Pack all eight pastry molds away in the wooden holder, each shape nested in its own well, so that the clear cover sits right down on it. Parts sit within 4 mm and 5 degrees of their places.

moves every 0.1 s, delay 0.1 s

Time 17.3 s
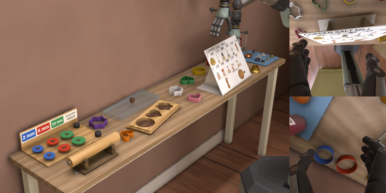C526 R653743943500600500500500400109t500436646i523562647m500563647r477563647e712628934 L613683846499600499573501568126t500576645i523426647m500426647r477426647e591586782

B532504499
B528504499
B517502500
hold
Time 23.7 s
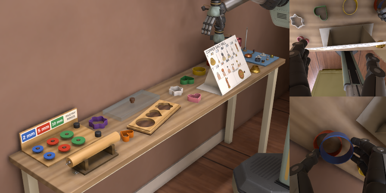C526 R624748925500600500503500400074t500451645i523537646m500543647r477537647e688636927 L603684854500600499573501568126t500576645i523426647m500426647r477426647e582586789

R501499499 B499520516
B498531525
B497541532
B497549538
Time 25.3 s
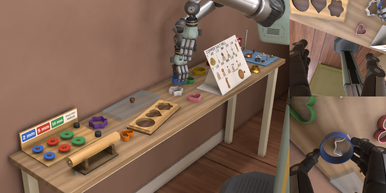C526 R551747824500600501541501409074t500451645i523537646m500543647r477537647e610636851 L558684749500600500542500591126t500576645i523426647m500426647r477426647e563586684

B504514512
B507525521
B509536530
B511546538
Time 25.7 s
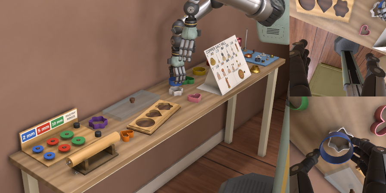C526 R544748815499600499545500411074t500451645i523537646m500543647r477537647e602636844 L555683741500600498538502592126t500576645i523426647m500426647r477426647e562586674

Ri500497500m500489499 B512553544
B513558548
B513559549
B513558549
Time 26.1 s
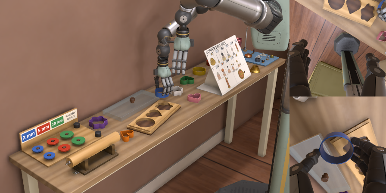C526 R522748774500600500557500418074t500451645i523537646m500543647r477537647e578636815 L542684702501600499525501597126t500576645i523426647m500426647r477426647e560586641

B512556547
B511553544
B510546539
B509538533
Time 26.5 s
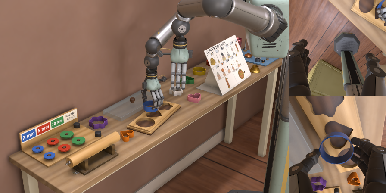C526 R507748732500600500567500426074t500451645i523537646m500543647r477537647e556636780 L537684664501600500512500599126t500576645i523426647m500426647r477426647e563586605

B508529525
B505518516
B502507506
hold
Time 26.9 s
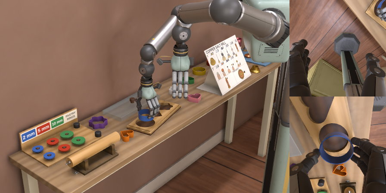C526 R502748712500600501572501431074t500451645i523537646m500543647r477537647e546636760 L536684645501600500505500600126t500576645i523426647m500426647r477426647e566586586

hold
hold
hold
hold
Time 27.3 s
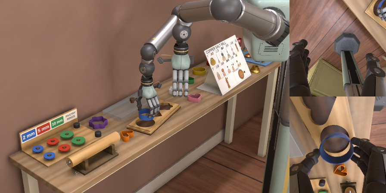C526 R502747714500600500572500431074t500451645i523537646m500543647r477537647e546636759 L537684648500600499505501600126t500576645i523426647m500426647r477426647e567586586

hold
hold
hold
hold
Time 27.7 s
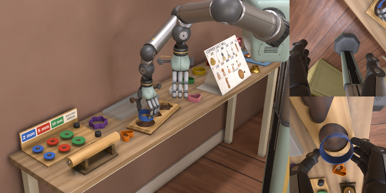C526 R502748712500600500572500431074t500451645i523537646m500543647r477537647e546636758 L536684646501600499505501600126t500576645i523426647m500426647r477426647e567586586

R501501502
R500504503
R500509505500501500500
R499512507500502500500
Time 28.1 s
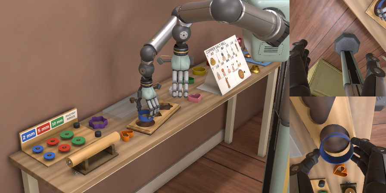C526 R502749713500600500572500431074t500451645i523537646m500543647r477537647e546637759 L537684647501600499505501600126t500576645i523426647m500426647r477426647e567586586

R499510507
R500506505
R501502503
hold
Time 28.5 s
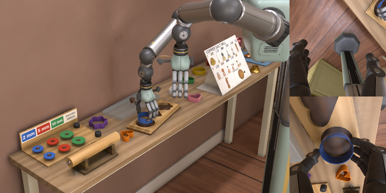C526 R501753716500600500571500429074t500451645i523537646m500543647r477537647e547640758 L536684647501600499505501600126t500576645i523426647m500426647r477426647e567586586

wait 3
R502499501
hold
hold
R501501500
R501503500
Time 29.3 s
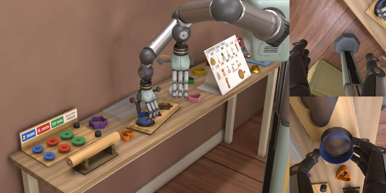C526 R501753715500600500571500429074t500451645i523537646m500543647r477537647e547640758 L537684647501600499505501600126t500576645i523426647m500426647r477426647e567586586

R501505500
R501508501499501500500
R501510501
R502510501
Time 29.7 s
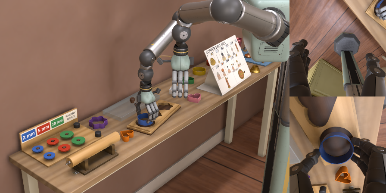C526 R501756715500600500571500429074t500451645i523537646m500543647r477537647e547642757 L537684646501600499505501600126t500576645i523426647m500426647r477426647e567586586

R502508501
R501505501
hold
hold
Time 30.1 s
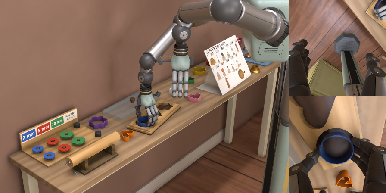C526 R501760715500600500570500429074t500451645i523537646m500543647r477537647e548645755 L537684647501600499505501600126t500576645i523426647m500426647r477426647e567586586

hold
R502499502t500506500i500498500m500494500r500498500
R502500502t500499500i500499500m500500501r500499500
R502500501i500501500m500501500r500501500
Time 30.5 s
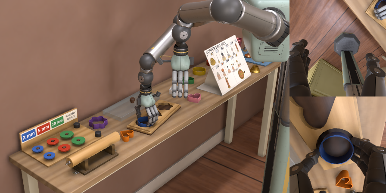C526 R501760715500600500570500429075t500450645i523537647m500543647r477538647e548645755 L537684647501600499505501600126t500576645i523426647m500426647r477426647e567586586

hold
Rt500499500i500502500m500501500r500502500
R502498501i500502500m500501500r500502500
R502494501t500495500i500506500m500505500r500505500
R502488503t500493500i500512500m500508500r500512500
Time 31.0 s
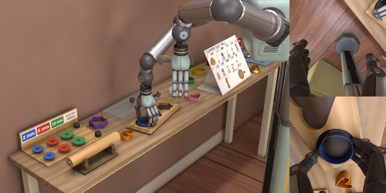C526 R501760715500600500570500429079t500448645i523539647m500545647r477539647e548644756 L537684646501600499505501600126t500576645i523426647m500426647r477426647e567586586

R505481511t500490500i500516500m500511500r500516500
R509478521500501500500t500489500i500516500m500511500r500516500
R514483535500503500500t500489500i500514500m500511500r500514500
R519490547500504500500t500490500i500512500m500511499r500512499
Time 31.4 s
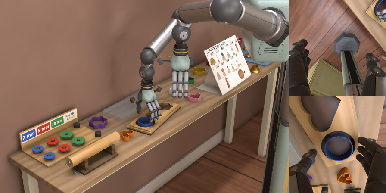C526 R503752721500600500570500428101t500438645i523556647m500557647r477556647e547638769 L536684646501600499505501600126t500576645i523426647m500426647r477426647e567586586

R522495552500504500500t500495500m500508499r500508499e508490551
R521496551500504500500t500496500i500505500
R521497550500505499500t500499500
R522497551500505499500t500500499r500501500
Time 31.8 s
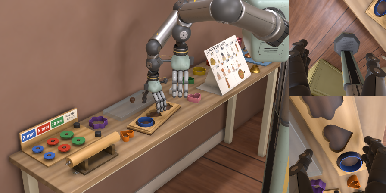C526 R511750740499600500566500424117t500431645i523566647m500566647r477566646e551635787 L537684647501600499505501600126t500576645i523426647m500426647r477426647e567586586

R522498551500504500500t500501500m500501500
R522498552500504500500e522492540
R521498551500505500500
R521497550500505500500
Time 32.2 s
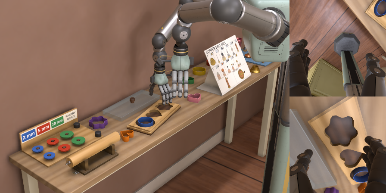C526 R521750762500600500560500420118t500431645i523567647m500567647r477567646e560632806 L537684647501600499505501600126t500576645i523426647m500426647r477426647e567586586

R522497550500505500500
R522497549500504500500
R523497549500504500500
R524497550500505499500e532491527
